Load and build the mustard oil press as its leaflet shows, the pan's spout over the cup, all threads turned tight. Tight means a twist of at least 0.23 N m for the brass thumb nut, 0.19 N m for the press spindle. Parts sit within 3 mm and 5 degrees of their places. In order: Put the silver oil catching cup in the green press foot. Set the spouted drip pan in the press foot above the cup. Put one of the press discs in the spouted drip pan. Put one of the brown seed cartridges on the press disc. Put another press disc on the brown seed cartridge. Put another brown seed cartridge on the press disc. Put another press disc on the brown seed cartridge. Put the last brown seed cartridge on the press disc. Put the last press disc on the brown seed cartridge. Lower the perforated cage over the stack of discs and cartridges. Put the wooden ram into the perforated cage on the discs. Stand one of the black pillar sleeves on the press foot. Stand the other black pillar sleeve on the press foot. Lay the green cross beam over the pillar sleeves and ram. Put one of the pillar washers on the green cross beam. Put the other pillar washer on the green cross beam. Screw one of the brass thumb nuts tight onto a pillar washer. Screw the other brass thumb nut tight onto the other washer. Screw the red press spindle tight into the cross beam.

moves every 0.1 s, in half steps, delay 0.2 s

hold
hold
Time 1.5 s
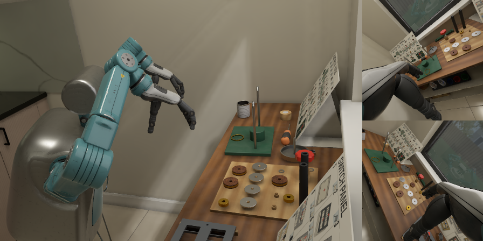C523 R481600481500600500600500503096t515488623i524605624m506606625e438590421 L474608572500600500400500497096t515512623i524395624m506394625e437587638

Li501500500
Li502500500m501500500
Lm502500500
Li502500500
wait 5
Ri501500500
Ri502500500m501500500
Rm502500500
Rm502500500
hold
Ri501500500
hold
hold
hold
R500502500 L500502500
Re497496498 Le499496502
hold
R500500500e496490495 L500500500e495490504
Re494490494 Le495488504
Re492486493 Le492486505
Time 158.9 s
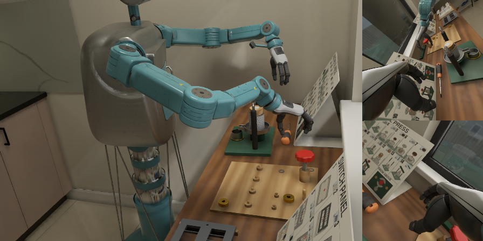C523 R586641530515597518597489477062t515508624i524585626m506585626e502586476 L592619615500600500478500597058t515490625i524417625m507417626e529577674

R533540476508532495500
R538552472505524496500
R542562469502514497500
R532558478502510497500
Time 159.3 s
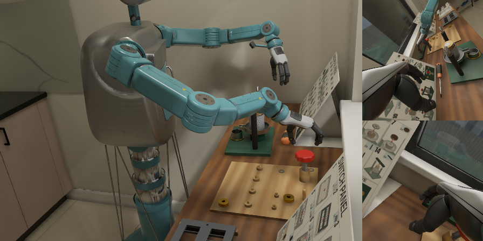C523 R593650525522596520589489456062t515508624i524585626m506585626e504593482 L592618615500600500478500597058t515490625i524417625m507417626e529577674

R518544485502508497500
R516524486
R521510480
R527502474
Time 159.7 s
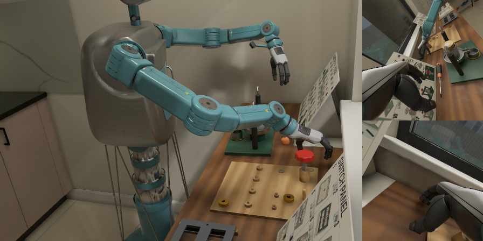C523 R598659521524595520586488451062t515508624i524585626m506585626e504597487 L592619615500600500478500597058t515490625i524417625m507417626e529577674

R527500474
R524500475
R522500479e513488510
R514500485500502500500
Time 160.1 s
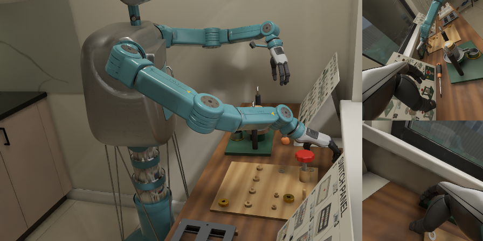C523 R604660515525595520586488451062t515508624i524585626m506585626e507596490 L592619615500600500478500597058t515490625i524417625m507417626e529577674

R505500496
hold
hold
hold
R500504500
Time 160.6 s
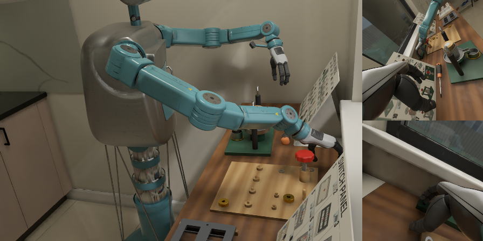C523 R606660514525595520586488450062t515508624i524585626m506585626e508595491 L592619615500600500478500597058t515490625i524417625m507417626e529577674

R500510500
R500512500
R500510500
R498508503500498500500
R496508507m500501500
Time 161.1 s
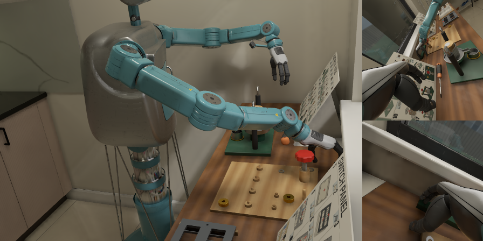C523 R606661514525595519586487450062t515508624i524585626m506584625e508595491 L592618615500600500478500597058t515490625i524417625m507417626e529577674

R493508515501494503500
R490506524502492504500
R487506537504488505500m501499501
R486508543503486507500
